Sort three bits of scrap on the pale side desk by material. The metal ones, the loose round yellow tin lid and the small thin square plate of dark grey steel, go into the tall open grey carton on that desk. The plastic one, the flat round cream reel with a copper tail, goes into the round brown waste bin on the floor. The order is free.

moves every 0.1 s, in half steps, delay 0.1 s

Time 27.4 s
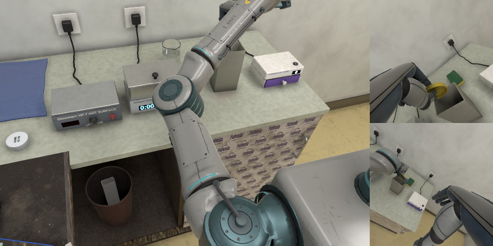C548 R603558411502600491478509597093t515490622i521603619m504605623r487605619l472601598e664564355 L542616453495599513530513405000t516456620i517445621m507467570r492471564l483469557e501606359

hold
hold
hold
L499512502503500499500
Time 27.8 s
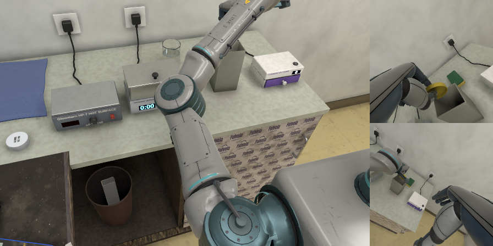C548 R603558411502600491478509597093t515490622i521603619m504605623r487605619l472601598e664564355 L541617453495599513530514406000t516456620i517445621m507467570r492471564l483469557e501607359

L499524502
L499530502t501490495
L499530502t501492497i502510497e497522501
L500528500t500497499i500503499r500500499l501500500e494522498
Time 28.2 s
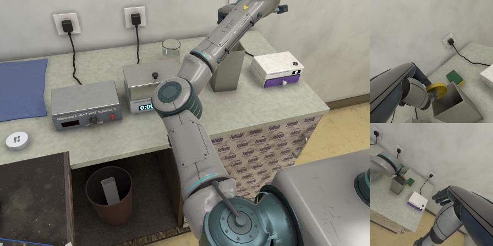C548 R603558411502600491478509597093t515490622i521603619m504605623r487605619l472601598e664564355 L541622454496599514530515406000t516456620i517444621m507467570r492471564l483469557e499610359

L500522500t500501500i500499500r500501500l501500500
L500514500t500503500i499497500r499500500l500500501
L500508500t500505500i499496501r500499500l500500501
Lt500517501i499487501m500499507r500499505l500501504
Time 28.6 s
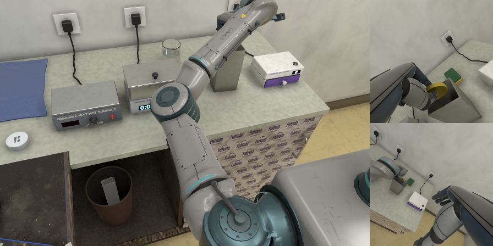C548 R603558411502600491478509597093t515490622i521603619m504605623r487605619l472601598e664564355 L541626454496599514530515406000t516458620i516442622m507467570r492472565l483469557e498612358

Lt499515501i499489501m500499511r500499507l500499508
Lt499511501m500498508r499500504l500499506
Lt499505501m500499503r499499503l500498509
Lm500499503r500499503
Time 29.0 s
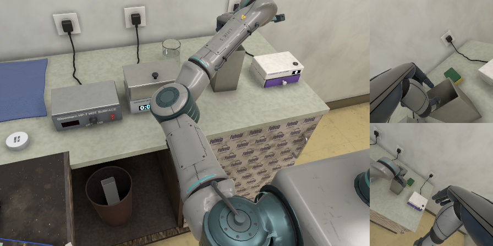C548 R603558411502600491478509597093t515490622i521603619m504605623r487605619l472601598e664564355 L541626454496599514530515406010t515473621i515431623m507466580r492471571l482469564e498612358

Lm500499503r500499503
Lt500503500i500497500r500499503
L496492500498502499500t500515500i500485500m499499503r500499503l500499502
L488480502498504499500t500526500i500474498
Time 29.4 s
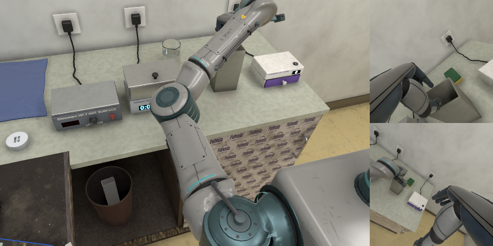C548 R603558411502600491478509597093t515490622i521603619m504605623r487605619l472601598e664564355 L541626454496599514530515406013t515475622i515430623m507465582r492469576l482468569e498612358

L475464502496508498500t500530500i500471496m500499503
L462456503492514499500t500522500
L455468504490520498500t500511499m500500502e489490495
L455496504490522498500
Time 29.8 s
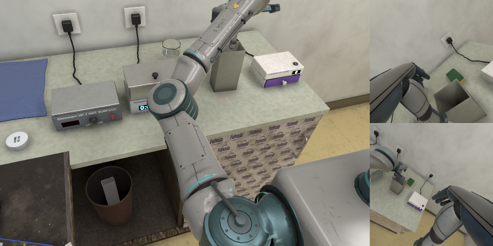C548 R603558411502600491478509597093t515490622i521603619m504605623r487605619l472601598e664564355 L536619454497599511524511403060t515506623i515399619m506464586r492468578l481468570e497608358

L456528507490522498500
L459552509492522499500
L465568506493520501500e480536491
L471576507493518501500e488544493
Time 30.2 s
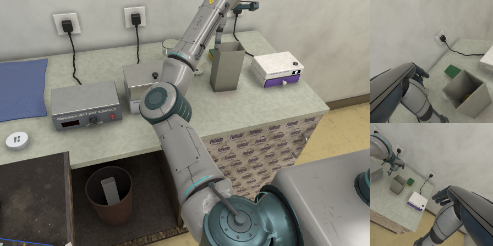C548 R603558411502600491478509597093t515490622i521603619m504605623r487605619l472601598e664564355 L526626455500600503505503400064t515510622i515397619m506464587r492468578l481468570e492613356

L474578509496516500500
L479576508496514500500
L481576509496514500500
L480578511496512500500e501532494
